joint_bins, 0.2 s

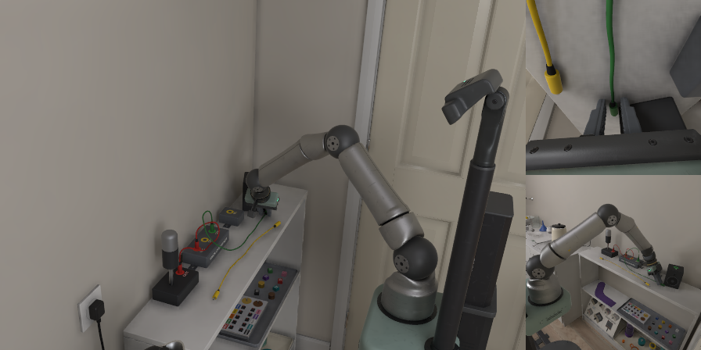R joints 34 48 15 87 -61 47 -75, 588 -363 17, 4 -54 -84, 100 7 0, 21. Torso joints 489. Camera 10 1392 1069, 29 -85 -44, -94 -33 3

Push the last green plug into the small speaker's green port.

128 128 128 128 128 128 128 48 128
